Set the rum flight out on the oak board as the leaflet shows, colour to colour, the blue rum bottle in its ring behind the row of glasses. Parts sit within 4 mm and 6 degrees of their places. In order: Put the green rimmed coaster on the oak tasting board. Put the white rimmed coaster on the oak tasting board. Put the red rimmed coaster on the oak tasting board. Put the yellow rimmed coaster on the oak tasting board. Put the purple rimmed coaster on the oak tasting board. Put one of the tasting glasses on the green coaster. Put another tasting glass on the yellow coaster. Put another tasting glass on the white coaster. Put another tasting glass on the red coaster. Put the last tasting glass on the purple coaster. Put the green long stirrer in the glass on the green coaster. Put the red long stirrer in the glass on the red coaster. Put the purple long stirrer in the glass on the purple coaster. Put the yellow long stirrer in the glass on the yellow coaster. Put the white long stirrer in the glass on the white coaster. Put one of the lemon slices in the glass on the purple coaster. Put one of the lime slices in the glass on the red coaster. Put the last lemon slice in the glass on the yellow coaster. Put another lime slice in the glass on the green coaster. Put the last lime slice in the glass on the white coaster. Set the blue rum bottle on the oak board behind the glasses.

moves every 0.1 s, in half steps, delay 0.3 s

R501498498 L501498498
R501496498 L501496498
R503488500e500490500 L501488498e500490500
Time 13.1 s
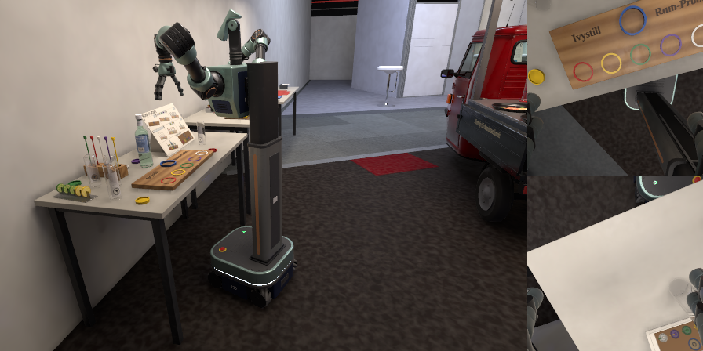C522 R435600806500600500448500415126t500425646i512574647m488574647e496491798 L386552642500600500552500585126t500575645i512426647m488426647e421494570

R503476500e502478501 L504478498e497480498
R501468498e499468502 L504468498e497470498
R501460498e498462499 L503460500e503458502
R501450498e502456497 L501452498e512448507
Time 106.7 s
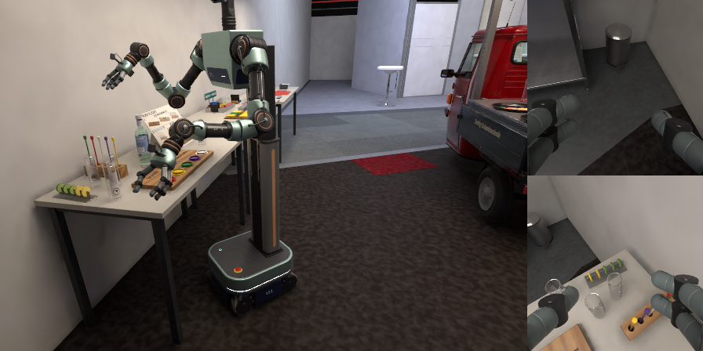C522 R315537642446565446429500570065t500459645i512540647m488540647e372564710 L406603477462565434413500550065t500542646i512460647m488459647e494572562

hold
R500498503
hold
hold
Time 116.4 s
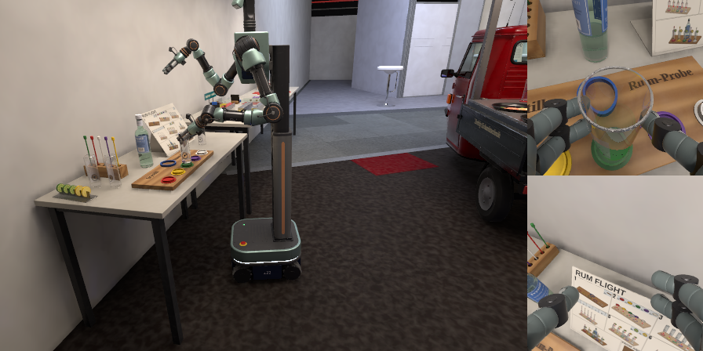C522 R346534773426564479473500596065t500459645i512540647m488540647e428563804 L392615664433564538551502586044t500531645i512470646m488471646e511576637

L502506501t500496499i500503499m500503499
Lt500501500i500499500m500499500
Lt500502500i500498500m500498500
Lt500503500i500497500m500497500
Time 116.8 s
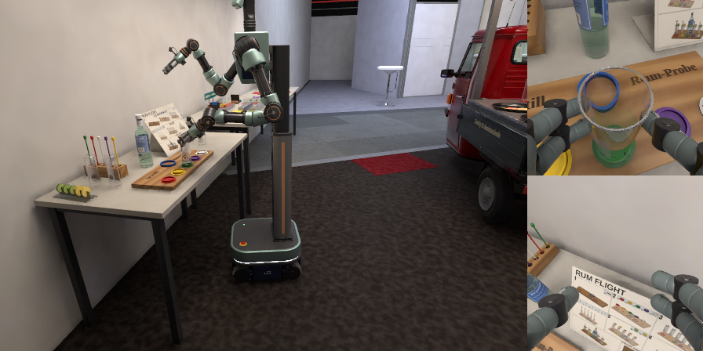C522 R346534773426564479473500596065t500459645i512540647m488540647e428563804 L392618664433564538551502586044t500531645i512470646m488471646e511577638

L501500498t500504500i500496500m500496500
Lt500506500i500495500m500493500
Lt500504500
hold
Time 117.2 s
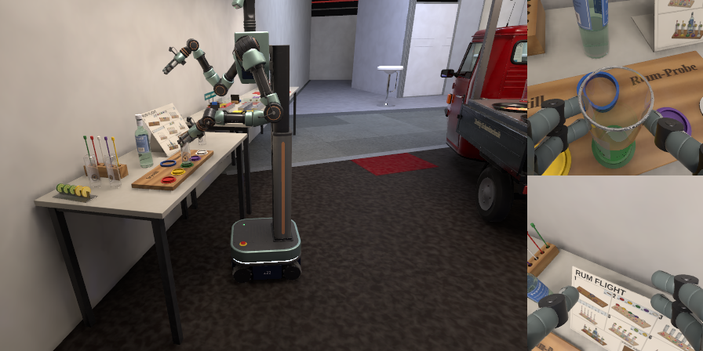C522 R347534773426564479473500596065t500459645i512540647m488540647e428563804 L392618664433564538551502586050t500535645i512466646m488468646e511576638

L507494498
L513486493
L521480489
L527476485
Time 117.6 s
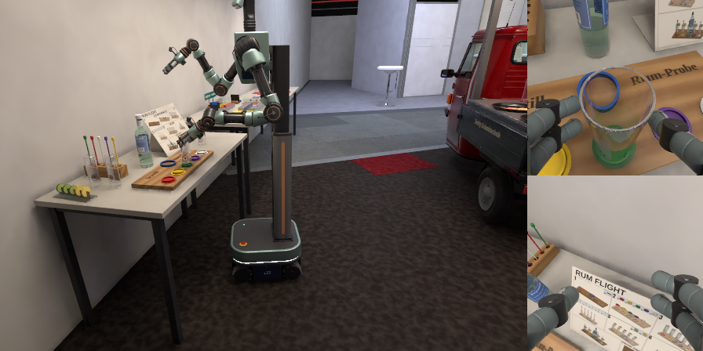C522 R346534773426564479473500596065t500459645i512540647m488540647e428563804 L393618664433564538551502586059t500538645i512463646m488463646e511576637

L529472482
L533468480
L533466477t500504500i500496500m500497500
L526468477500498500500
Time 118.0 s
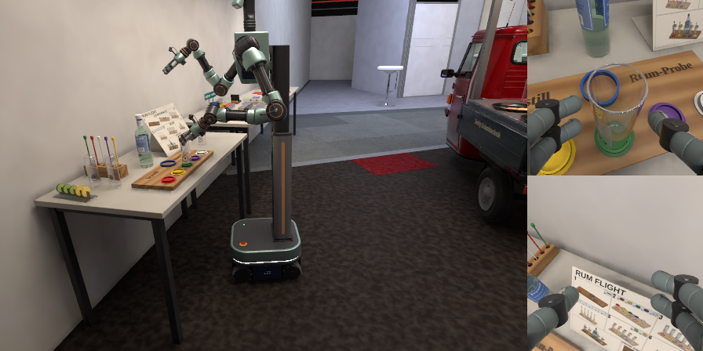C522 R347534773426564479473500596065t500459645i512540647m488540647e428563804 L397613661433564538551502586059t500538645i512463646m488462646e515571628

L509470472500496500500
L486470459500492497500
L466468446500488497500
L448466434500482497500
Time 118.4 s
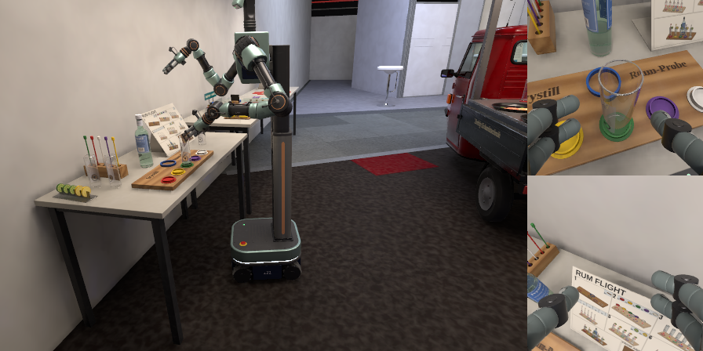C522 R347534773426564479473500596065t500459645i512540647m488540647e428563804 L402606655433564537549502587065t500542645i512460646m488460646e517560610

L438466426500478497500
L435468427498478496500
L429470429500474497500
L422478434500472500500
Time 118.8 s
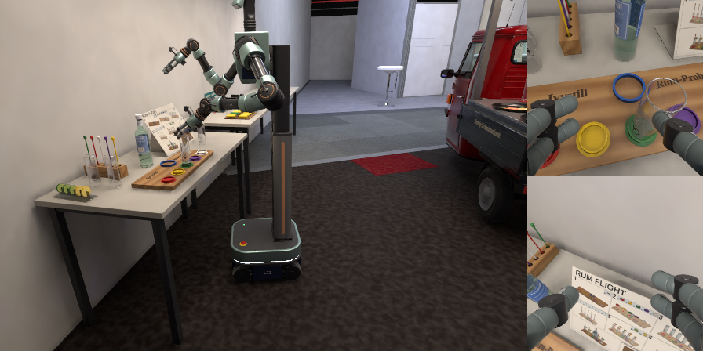C522 R346534773426564479473500596065t500459645i512540647m488540647e428563804 L392600641431566529539501592066t500542645i512459646m488460646e504548592

L416488445500470500500
L408502456499466502500
L403516468499466504500
L404528480501468506500
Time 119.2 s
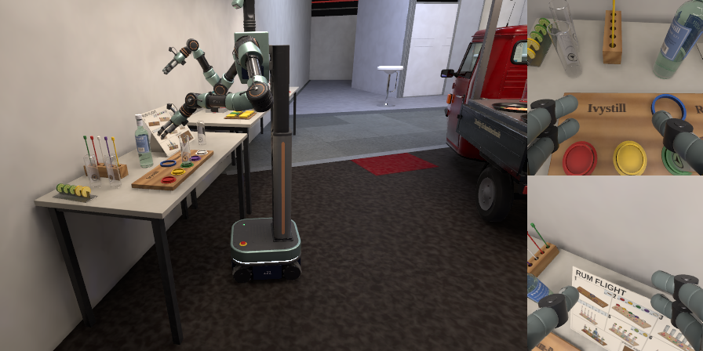C522 R347534773426564479473500596065t500459645i512540647m488540647e428563804 L374596626428568515520500598066t500542645i512459646m488460646e493555595

L403536485499472504500
L404542483499476504500
L415538485498480503500
L425534485499484502500
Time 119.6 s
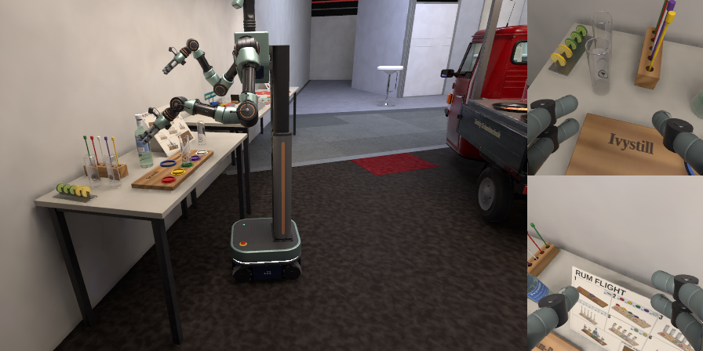C522 R346534773426564479473500596065t500459645i512540647m488540647e428563804 L352601620424565498496499600066t500542645i512459646m488460646e475575619

L443528488499490502500
L463520492499494502500
L481512495
L494504498
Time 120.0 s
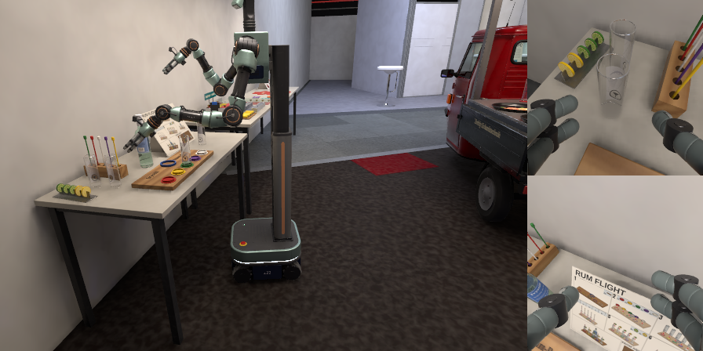C522 R346534773426564479473500596065t500459645i512540647m488540647e428563804 L336609616424565489485500599066t500542645i512459646m488460646e459577630

hold
hold
hold
L490510497
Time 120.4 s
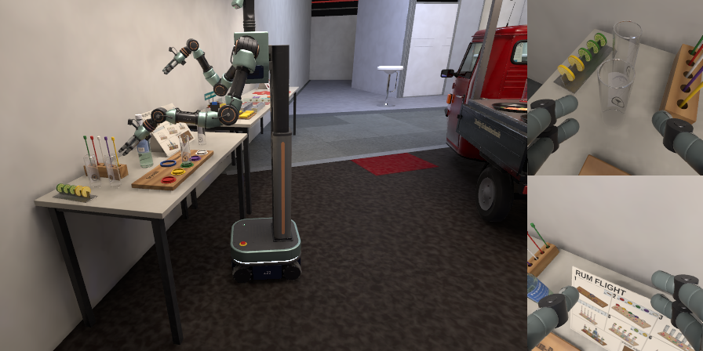C522 R347534773426564479473500596065t500459645i512540647m488540647e428563804 L333611615424564488484500599066t500542645i512459646m488460646e456577631

L475522493
L459534491
L447544489
L445546490
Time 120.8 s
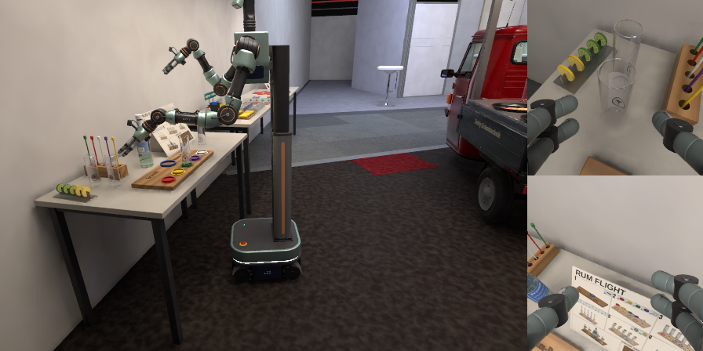C522 R347534773426564479473500596065t500459645i512540647m488540647e428563804 L330613615424564488484500599066t500542645i512459646m488460646e453576632

L451540492t500496500i500504500m500504500
L465528496t500488500i500512500m500512500
L480516497t500488500i500512500
L491508498t500488500i500512500m500512500
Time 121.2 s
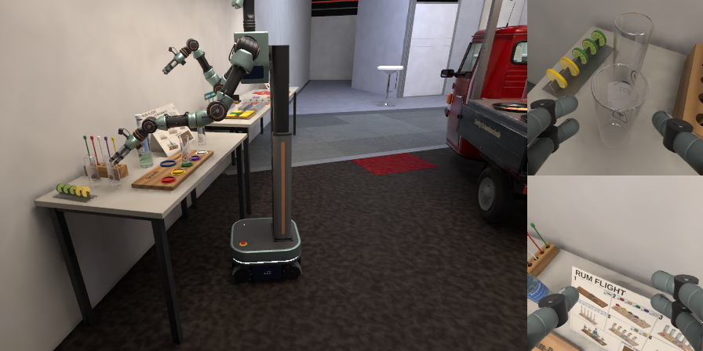C522 R346534773426564479473500596065t500459645i512540647m488540647e428563804 L318623612424564488484500599065t500542645i512459646m488460646e439570635

Lt500499500i500499500m500499500
Lt500495498i500502499m500502499
Lt500488497i500507498m500507498
Lt500485496i500511498m500511498
